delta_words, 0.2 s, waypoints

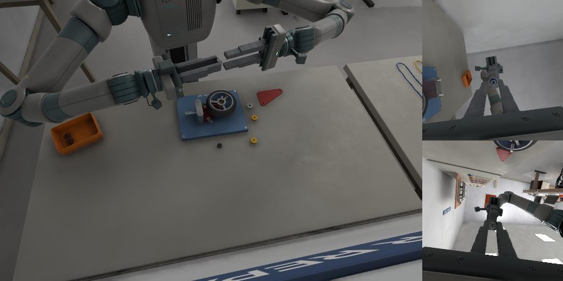R 21 446 488, 92 0 38, -38 0 92, 20. L 62 448 506, -93 0 -38, 0 -100 0, 29. Base. Camera 1508, 2 88 47, 100 -2 0

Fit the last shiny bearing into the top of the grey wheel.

R right 1 up 1 close 19 L left 8 up 1 near 5 tipaway 0 close 10 B500501500
